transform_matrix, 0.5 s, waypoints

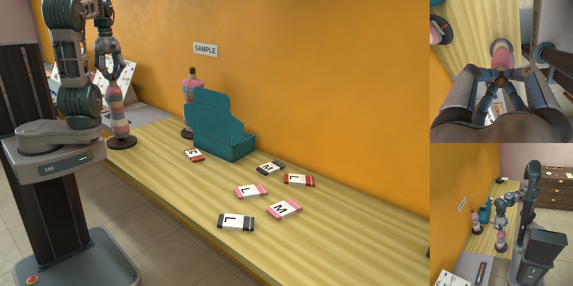R -58 338 318, 0 0 -100, -78 -62 0, 22, tips 0 -20 156, 20 0 156, 0 20 157, -21 0 157. Base. Camera 1216 -171 634, -69 58 -44, 65 76 -1
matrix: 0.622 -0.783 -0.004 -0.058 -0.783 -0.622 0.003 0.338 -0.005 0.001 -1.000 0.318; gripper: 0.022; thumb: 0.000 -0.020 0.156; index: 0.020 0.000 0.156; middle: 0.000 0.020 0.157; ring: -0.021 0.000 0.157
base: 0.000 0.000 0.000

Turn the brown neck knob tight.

matrix: 0.333 -0.943 0.003 -0.058 -0.943 -0.333 -0.002 0.338 0.003 -0.002 -1.000 0.315; gripper: 0.006; thumb: 0.000 0.004 0.142; index: -0.016 0.000 0.130; middle: 0.000 -0.018 0.129; ring: 0.017 0.000 0.131
